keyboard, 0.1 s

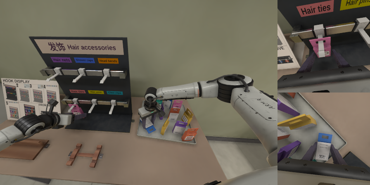R 64 553 360, 0 100 0, -89 0 -46, 57. L -394 487 385, 4 69 72, 100 0 -6, 74. Base. Head -18 38. Camera 577, 0 62 79, 100 0 0

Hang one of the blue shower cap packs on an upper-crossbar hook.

R> r7 x4 L> r2 s5
